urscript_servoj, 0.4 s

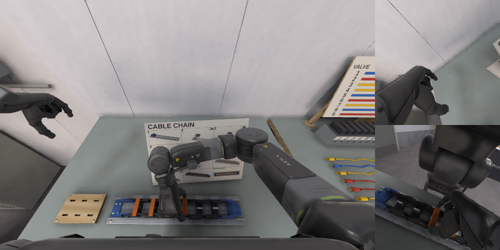R joints 64 1 -97 101 -80 96 111, 162 15 68, 4 -33 -94, -100 2 -5, 34, tips 15 13 124, 15 80 125, 7 45 62, -10 43 56, -22 42 51. L joints 108 97 -82 128 85 -80 31, 339 401 334, 1 0 -100, -100 1 -1, 48, tips 15 -3 124, 15 -90 126, 7 -43 74, -10 -40 66, -22 -39 60. Torso joints 396. Base. Head 0 48. Camera 69 3 627, 67 0 -74, 0 -100 0
servoj([1.1101, 0.0235, -1.6852, 1.7662, -1.3908, 1.6790, 1.9425]) # right
rq_move(164) # right
set_thumb([0.015, 0.013, 0.124]) # right
set_index([0.015, 0.080, 0.125]) # right
set_middle([0.007, 0.045, 0.062]) # right
set_ring([-0.010, 0.043, 0.056]) # right
set_little([-0.022, 0.042, 0.051]) # right
servoj([1.8828, 1.6950, -1.4274, 2.2299, 1.4843, -1.3917, 0.5355]) # left
rq_move(127) # left
set_thumb([0.015, -0.003, 0.124]) # left
set_index([0.015, -0.090, 0.126]) # left
set_middle([0.007, -0.043, 0.074]) # left
set_ring([-0.010, -0.040, 0.066]) # left
set_little([-0.022, -0.039, 0.060]) # left
set_torso([0.396])
set_base([0.000, 0.000, 0.0000])
set_head([-0.0006, 0.8374])

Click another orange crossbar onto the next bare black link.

servoj([1.0984, 0.0170, -1.6976, 1.7513, -1.4056, 1.6687, 1.9326]) # right
rq_move(205) # right
set_thumb([0.017, 0.043, 0.118]) # right
set_index([0.018, 0.050, 0.118]) # right
set_middle([0.007, 0.045, 0.063]) # right
rq_move(126) # left
set_thumb([0.015, -0.003, 0.125]) # left
set_little([-0.021, -0.039, 0.060]) # left
set_base([0.000, 0.000, 0.0001])
set_head([0.0008, 0.8368])
